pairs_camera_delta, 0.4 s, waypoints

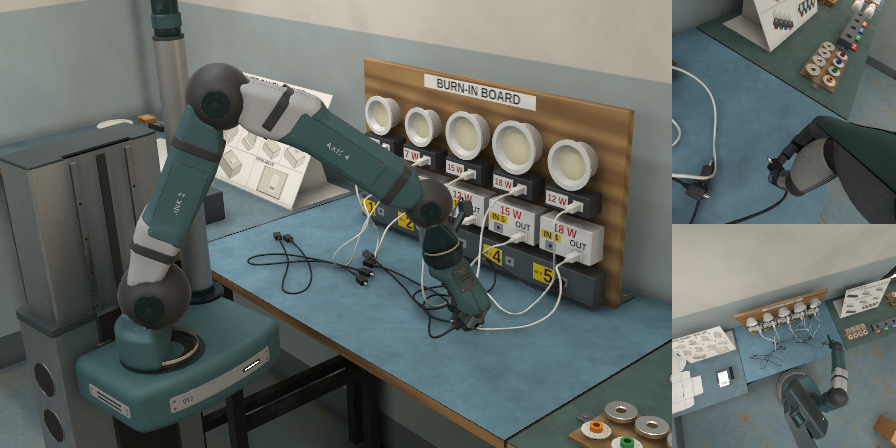R 210 161 1499, -5 60 80, 59 67 -46, 3, tips 15 34 124, 16 60 126, 6 45 63. Base. Camera 802, -5 -92 -38

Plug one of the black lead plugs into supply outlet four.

position x=+4 y=+26 z=+3 rotation rx=-16.2 ry=-23.2 rz=-28.7 grip=-3 thumb thumb_x=+2 thumb_y=+18 thumb_z=-6 index index_x=+2 index_y=-17 index_z=-6 middle middle_x=+0 middle_y=+0 middle_z=+0
